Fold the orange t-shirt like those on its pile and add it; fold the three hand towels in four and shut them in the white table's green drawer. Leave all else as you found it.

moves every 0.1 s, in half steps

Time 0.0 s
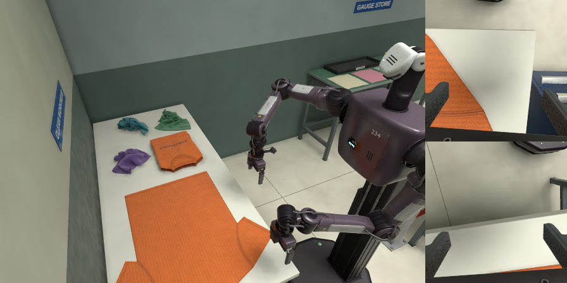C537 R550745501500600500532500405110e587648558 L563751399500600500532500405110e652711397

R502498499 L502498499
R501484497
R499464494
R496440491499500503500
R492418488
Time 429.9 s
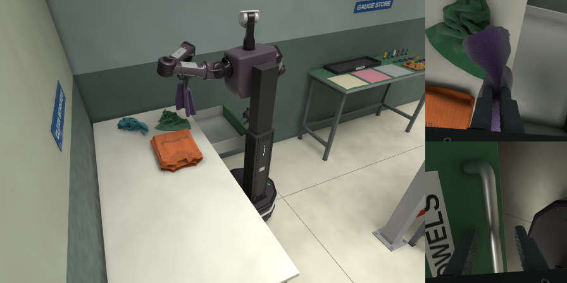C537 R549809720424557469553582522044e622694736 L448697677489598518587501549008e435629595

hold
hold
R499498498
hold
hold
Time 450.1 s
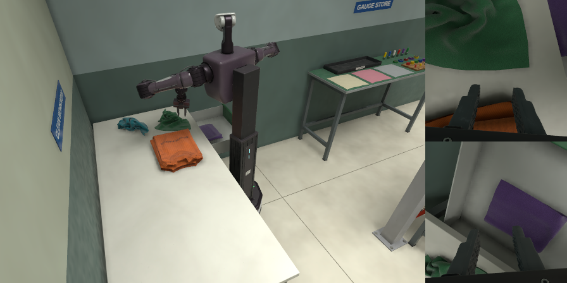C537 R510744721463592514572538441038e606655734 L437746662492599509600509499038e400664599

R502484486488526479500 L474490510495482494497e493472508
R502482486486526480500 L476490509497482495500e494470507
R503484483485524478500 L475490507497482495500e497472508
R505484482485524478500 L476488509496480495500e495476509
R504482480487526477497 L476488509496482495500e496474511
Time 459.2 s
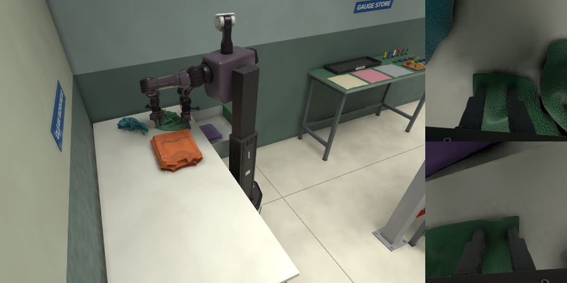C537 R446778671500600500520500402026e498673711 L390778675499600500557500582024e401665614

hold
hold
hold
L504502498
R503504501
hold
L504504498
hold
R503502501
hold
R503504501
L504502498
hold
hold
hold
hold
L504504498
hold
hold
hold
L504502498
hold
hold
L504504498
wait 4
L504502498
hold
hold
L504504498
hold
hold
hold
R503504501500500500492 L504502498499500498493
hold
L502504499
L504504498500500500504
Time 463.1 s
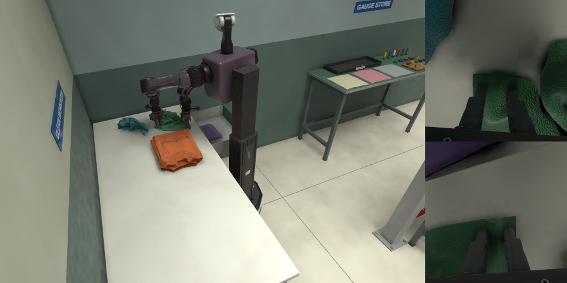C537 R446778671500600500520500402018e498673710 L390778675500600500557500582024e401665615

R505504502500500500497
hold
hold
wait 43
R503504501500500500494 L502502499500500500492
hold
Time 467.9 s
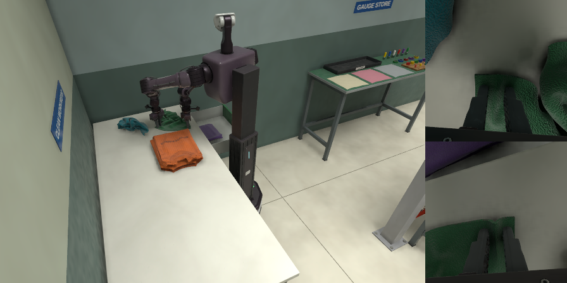C537 R446778671500600499520499402015e498673711 L390777675500600500557500582018e401665614

R504504500500500500494 L504504498
hold
R504504503502500499497 L504504498500500500496
hold
R504504503500500500497 L502504499500500500497
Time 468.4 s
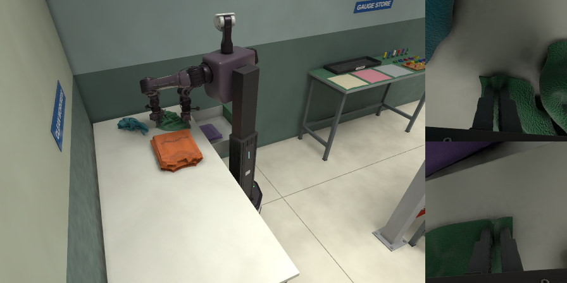C537 R446778671500600500520500402009e498673710 L390777674500600501557500582004e401665614

R504504503500500500497
R504504503500500500497
R504504500500500500497
hold
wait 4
L504502498
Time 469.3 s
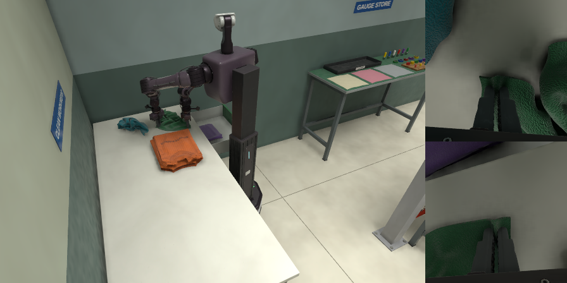C537 R446778671500600500520500402004e498673711 L390777674500600500557500582004e401665614

hold
hold
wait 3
R504494503502504499500 L501492502502492499500
R504482505504508500500 L498480505504484498500
R503464505507512501500 L496462511505476497500
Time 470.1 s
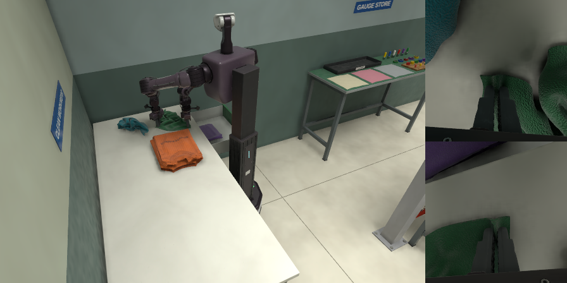C537 R446777672500600501518501402004e498672711 L389776675500600501553499585004e401665613

R505448506509516500500 L497448512507470497500
R507442510509518500500 L498440514507466497500
R506438513509516500500 L500438513507466497500
R507436514509516500500e492460506 L500434513507466497500
R508432516509516500500e486440502 L497432512507468497500
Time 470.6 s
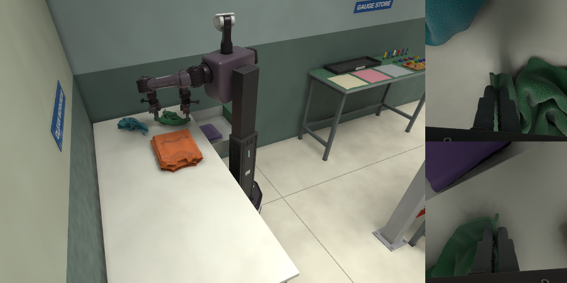C537 R447760675500600509503509400004e497664714 L388760679501600509523491597004e399660606

R508428518511514499500e483424497 L498428514512470497500
R508426523515508499500e484414490 L500426513514472498500
R509420529521498501500 L501420515520476500500
R510418535525490502500e487394468 L504416518526482499500
R511418541528488502500e493372457 L505416520527486501500
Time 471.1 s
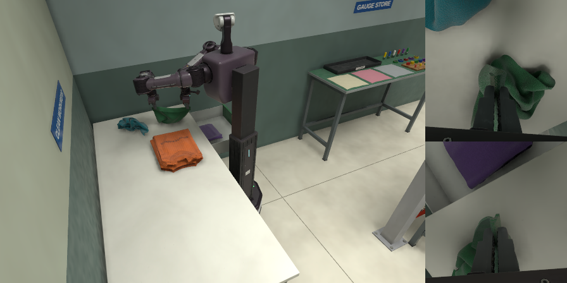C537 R448739682499597525500525403004e494640712 L387739683499597525500475597004e399654594

R510418546528488502500e504392461 L506418517525486502500
R511420548525488502500e513420476 L508420516525488502500
R512420550524488500500e517432481 L508418518525488502500
R512418550524490500500e520440486 L510418517523488502500
R512418545522490501500e525438482 L511418515523490502500
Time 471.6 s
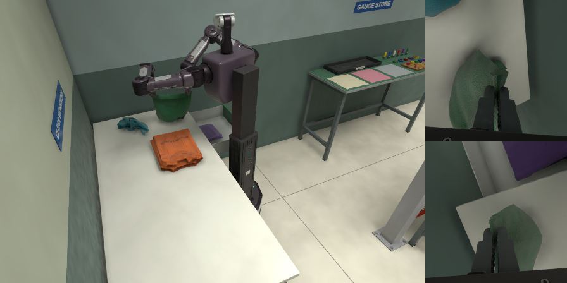C537 R450717695494588547510547412004e498616706 L388717688493588546489453588004e401650582

R513418542523488502500e527440483 L512418512522490501500
R514418540523488502500e533440480 L513416509522488501500
R515416537521488503500e538438478 L513416509522488505500
R516414539520488506500e544436477 L516416510520488506500
R518416538520490506500e553428462 L519414511519488507500
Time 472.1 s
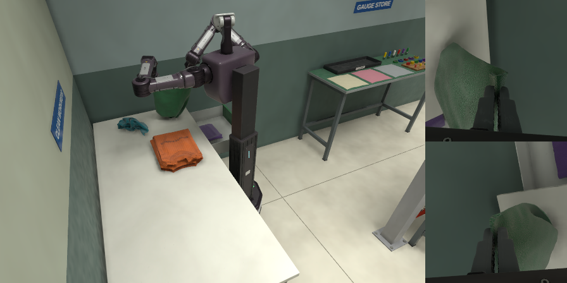C537 R453694706484577562517564425004e510597701 L391694691485577562482436575004e404647574

R520416537520490506500e561428447 L520414510519488507500
R521416535520490506500e562442462 L522414510519488507500
R521416535518490505500e559458485 L523414511519488507500
R521416535518490505500 L524414513517490508500
R521416536518490505500 L526416514517490508500
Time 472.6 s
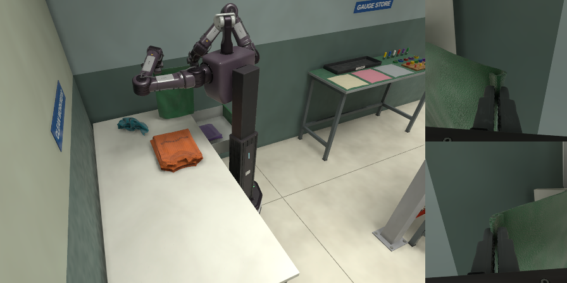C537 R458671715473564572520577439004e528582694 L397671694474564572480423561004e404644573

R521416536518492505500 L528416513516488506500
R522414534518492505500e564476499 L527414511516488506500
R523414531518490505500e568480499 L529414511516490506500
R523418529516490506500e565486503 L529416511516490506500e492470530
R519432526513494505500 L524432509513492505500
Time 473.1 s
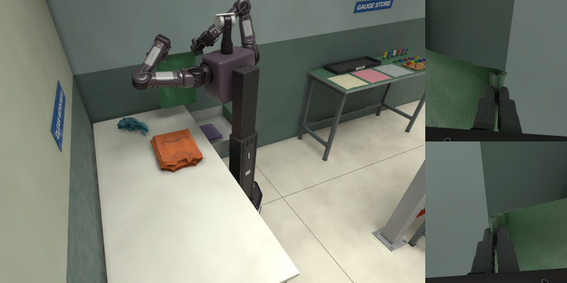C537 R462648724463552577521586453004e547576695 L405648697464551578478414546004e402637580

R516452519511496504500 L519452507509494505500
R509476509 L509474505
R504492503
hold
hold
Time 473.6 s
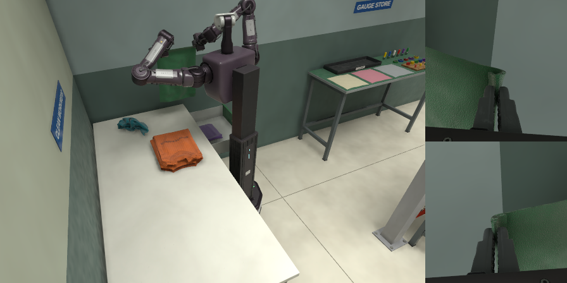C537 R464642727461548579521588457004e552575696 L407642698461548579479412543004e402635583

hold
hold
hold
hold
hold
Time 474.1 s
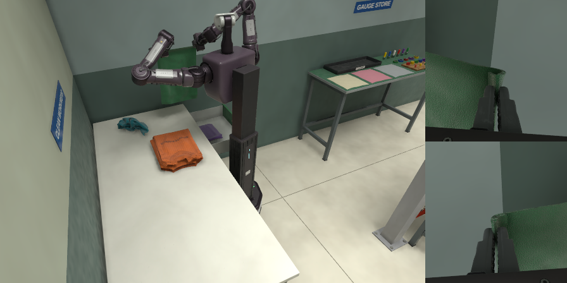C537 R464642727461547579521588457004e552575696 L407641698461548579479412543004e402634584

hold
hold
hold
hold
hold
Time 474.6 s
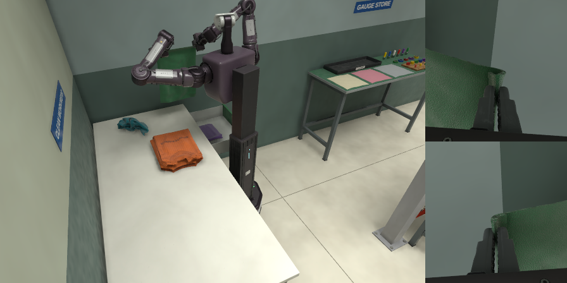C537 R464642727461547579521588457004e552575696 L407641698461548579479412543004e402634583

hold
hold
hold
hold
hold
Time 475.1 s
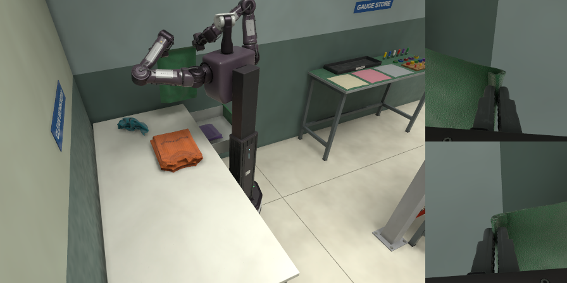C537 R464642727461547579521588457004e552575696 L407641698461548579479412543004e402634583

hold
hold
hold
hold
hold
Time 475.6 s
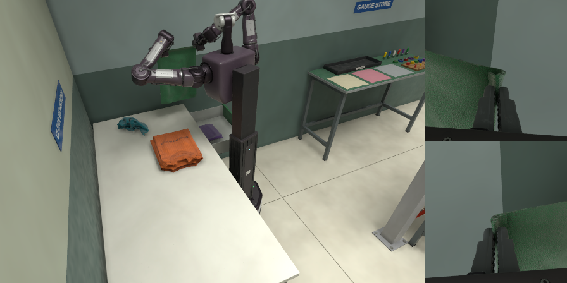C537 R464642727461547579521588457004e552575696 L407641698461548579479412543004e402634583

hold
hold
hold
hold
hold
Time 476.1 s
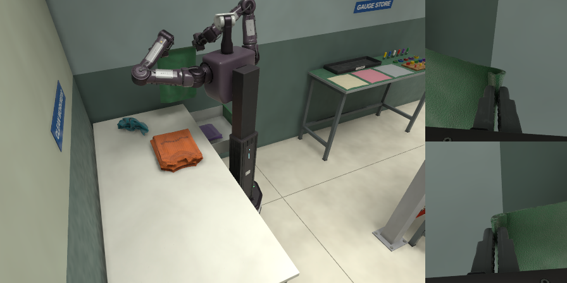C537 R464642727461547579521588457004e552575696 L407641698461548579479412543004e402634583

hold
hold
hold
hold
hold
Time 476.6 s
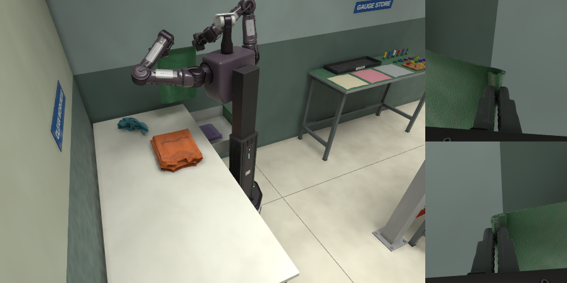C537 R464642727461547579521588457004e552575696 L407641698461548579479412543004e402634583

hold
hold
hold
hold
hold
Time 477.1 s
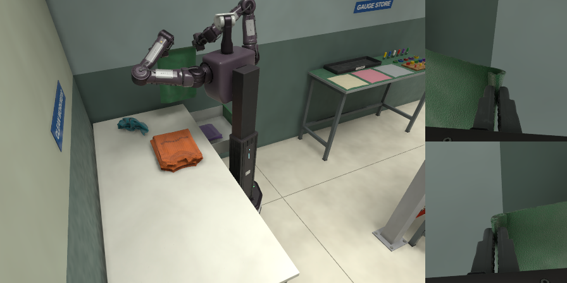C537 R464642727461547579521588457004e552575696 L407641698461548579479412543004e402634583

hold
hold
hold
hold
hold
hold
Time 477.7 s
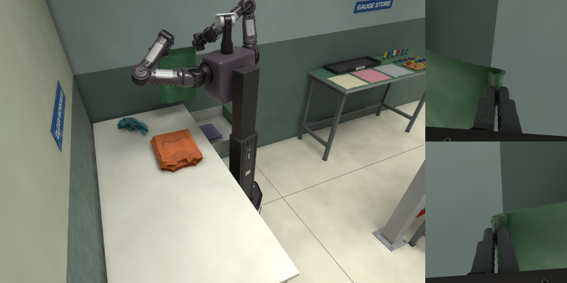C537 R464642727461547579521588457004e552575696 L407641698461548579479412543004e402634583

hold
R506492517503496501500 L511494508501494502500e498484519
R506484537503490501500 L518486520503488501500e498462538
R511478561503484501500 L530476535503484501500e504438565
R514472577504480503500e569536585 L538470544502480504500e515418579
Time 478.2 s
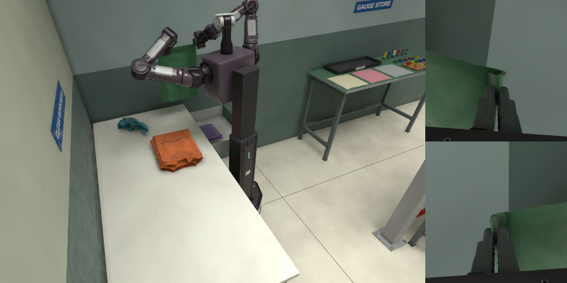C537 R464639734456546577524589460004e560577702 L410639702456546577476411539004e402626592

R514468582504478503500e572558606 L542468547502478504500e533398580
R511468579504480503500e567574605 L538468544504478503500e551392567
R509472562504484503500e553570579 L528472531504482503500e553412548
R506478541504488503500e539550546 L518480516503488501500e542442533
R501486515e521524521 L508488503503494501500e523470520
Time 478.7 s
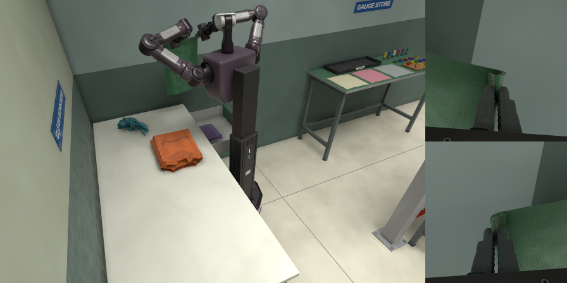C537 R467632754442544569527590466004e577593725 L419632713442544569472410534004e414602608

hold
R497498493
R498498496502500499500
hold
hold
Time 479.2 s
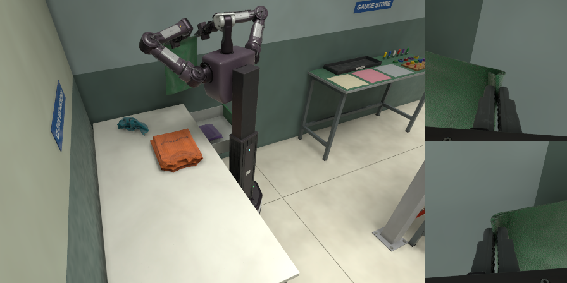C537 R466631754442543569528590467004e578594725 L418631713441543569472410533004e415601608

L506498499
hold
hold
L501500497
hold
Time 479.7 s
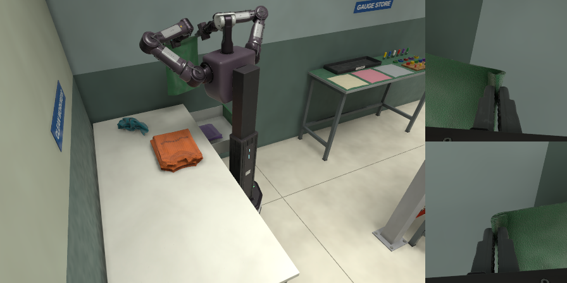C537 R467631754442543569528590467004e578594725 L419631713441543569472410533004e415601609

hold
B500500501
B497502505
B493505512
B487508521
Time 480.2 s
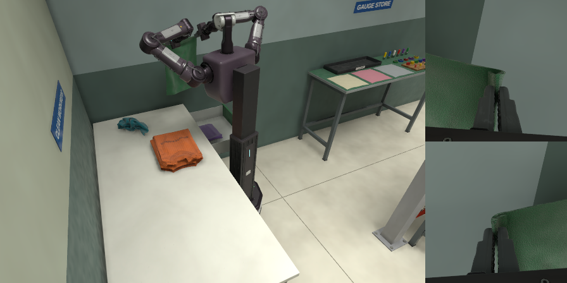C537 R466632753441544568528590467004e576594724 L418632712441543568472410533004e415601605

B482511529
B477514537
B473517544
B469519551
L501498497 B466521557
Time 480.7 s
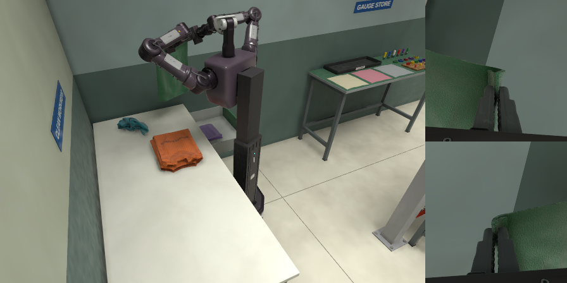C537 R450631725431543558533590472004e564594715 L409631677431543558467410528004e423601573

B462523563
B458525568
L504498494502498499500 B455526572
B453527576
B452527578
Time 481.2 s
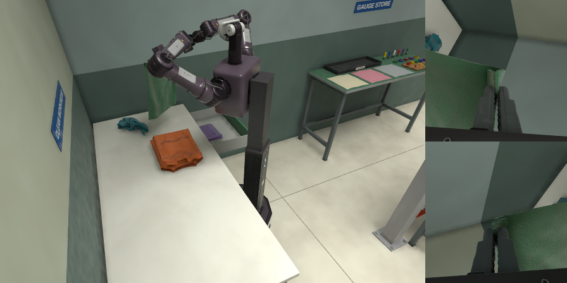C537 R432631675418543538539590481004e546594695 L406632617418543537461410518004e447600521

B450528580
L504498503 B449529582
L505498502500500500500 B450529582
B450528581
B451528579
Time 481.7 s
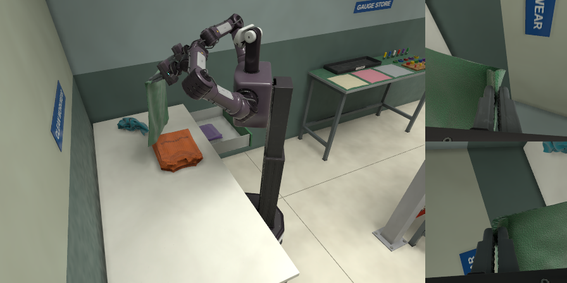C537 R429631618411543514543590493004e531594667 L420631556411543513457410506004e491600471

B452527577
B455526573
B458525569
B461524565
B463521560
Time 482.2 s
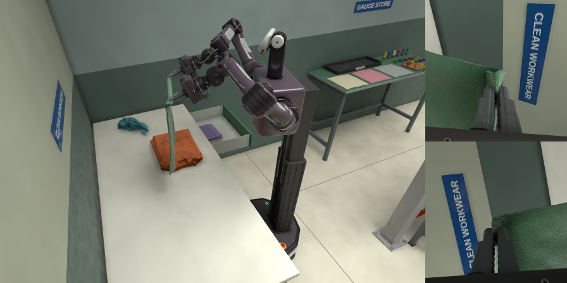C537 R445631559411543486543590506004e527594639 L455631496411543486457410493004e542601439

B467519553
B472517546
B477515539
B481512532
B486509524
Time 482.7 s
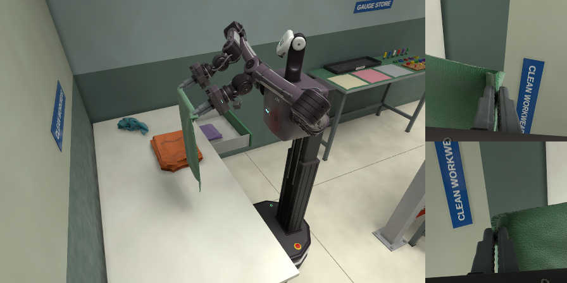C537 R461631529414543472541590513004e528594622 L481631469415543471459410486004e576601428

B491506516
B495503507
L500498504
hold
hold
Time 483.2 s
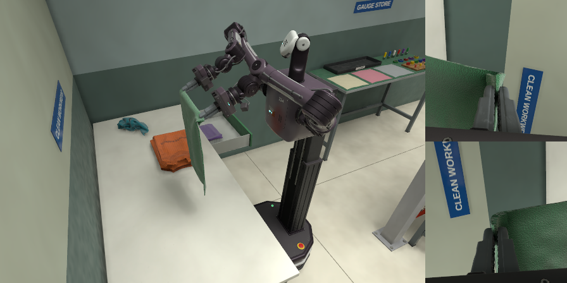C537 R464631524415543469541590515004e529594619 L486631465416543468460410485004e582601426

hold
hold
hold
hold
hold
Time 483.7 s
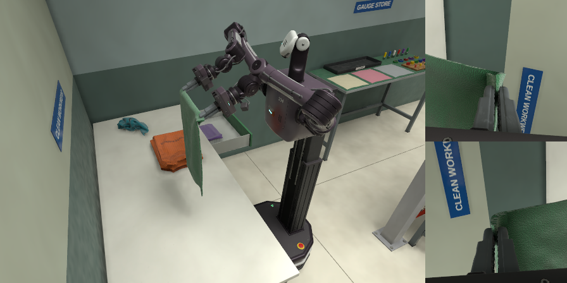C537 R464631524415543469541590514004e529594619 L486631465416543468460410485004e582600426

hold
hold
hold
hold
hold
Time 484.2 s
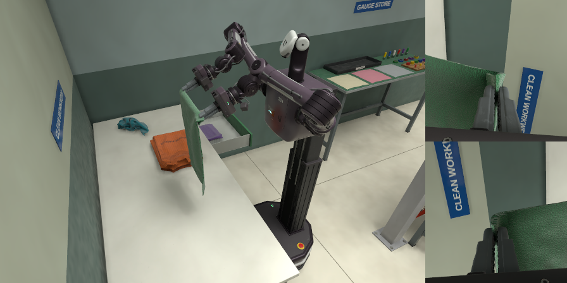C537 R464631524415543469541590514004e529594619 L486631466416543468460410485004e582600426

hold
hold
hold
hold
hold
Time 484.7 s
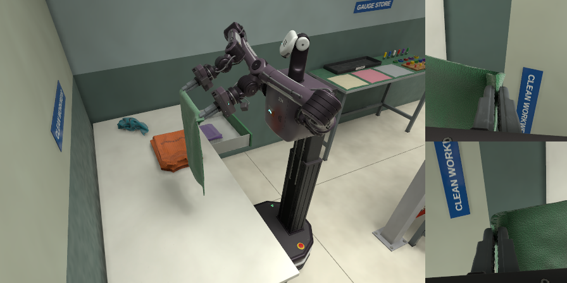C537 R464631524415543469541590514004e529594619 L486631466416543468460410485004e582600426

hold
hold
hold
hold
hold
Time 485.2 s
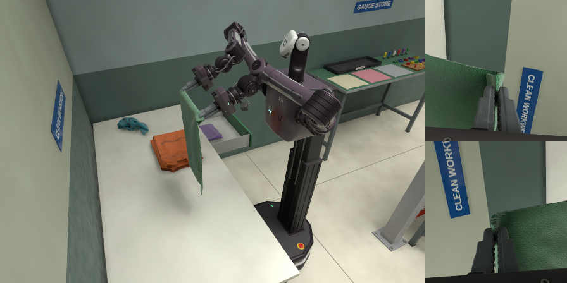C537 R464631524415543469541590514004e529594619 L486631466416543468460410485004e582600426

hold
hold
hold
hold
hold
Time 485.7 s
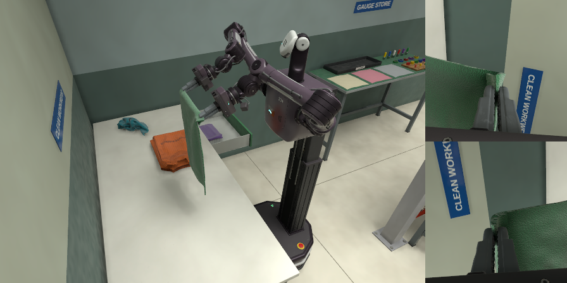C537 R464631524415543469541590514004e529594619 L486631466416543468460410485004e582600426

hold
hold
hold
hold
hold
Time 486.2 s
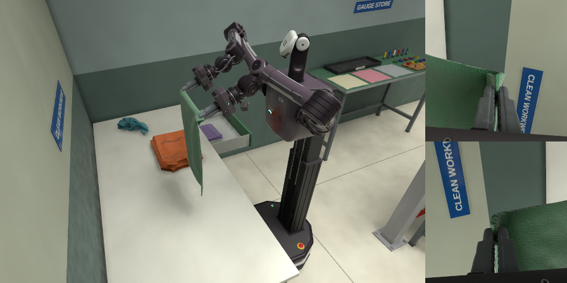C537 R464631524415543469541590514004e529594619 L486631466416543468460410485004e582600426

hold
hold
R494510496 L496510495e501498502
R482524491502498499500 L487524491502498499500e503492505
R470542483503498496500 L475540485503498496500e500490509
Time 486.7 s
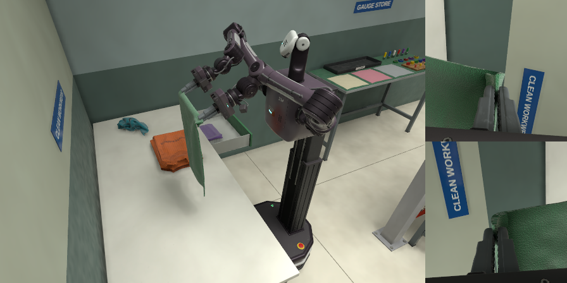C537 R462634524416544469541590515004e527595618 L484634465416544468459410484004e583599427

R461552478502496495500 L467552482502498495500e496490511
R460560477502496495500 L466558480502498495500e490494511
R464560479503496496500 L469560481502498495500e479508503
R470562483503496496500 L476564482504498494500e471520498
R478566486504496494500 L481568487504496494500e467524496
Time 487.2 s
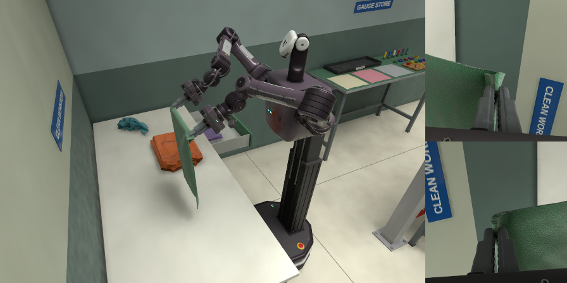C537 R451650518419548467545588518004e519599612 L475650459419549467455413482004e579600429

R482570491503498492500 L485570492504498494500e464532495
R489574494503498492500 L490574493505500491500e467536491
R494576496505498491500 L493576494505500491500
R499574498506500489500 L499574498504500489500
R514572507507500486500e482518484 L516572506507500486500
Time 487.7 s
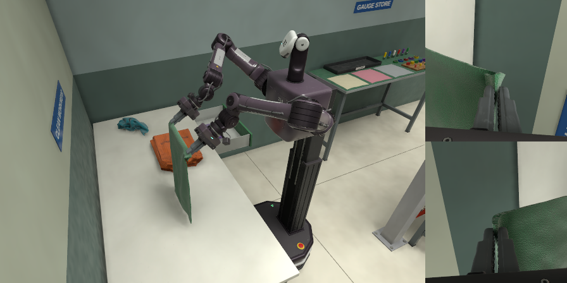C537 R447671516424556469552583522004e511605607 L471671458424556468448417478004e571608427

R533564513506500484500e489512492 L533566513508500483500
R551554520506500484500e494508501 L551554520508500483500
R563546526506500484500e498506505 L563544526507500486500
R566542529507500486500e499504507 L566542529505500487500e495496504
R564540528507500486500e498504505 L566542527505500487500e495492509
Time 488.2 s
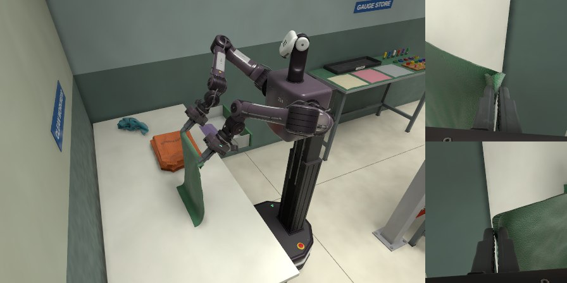C537 R458685520432567471562574526004e511607609 L482685462431567472438426474004e570610426

R560544525507500486500e496506502 L561542527507500486500e494498505
R560548525507500486500e496508500 L560548525506500484500e490506502
R559550523508500483500e489516501 L559552523508500483500
R559552523508500483500e482532504 L559552523508500483500
R558552524508500483500e483532501 L558552524508500483500
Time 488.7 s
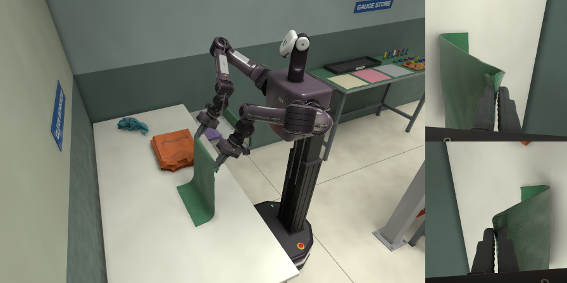C537 R476700528443578476572562530004e508611610 L500700470442578477428438470004e568611427

R555552523508500483500 L556554525507500481500
R555554523508500483500 L555554523505500482500
R555554523506500484500 L554554521506500484500
R543544517505500487500e486528498 L543544517506500489500
R532530512505500491500e485532501 L533530513505500491500
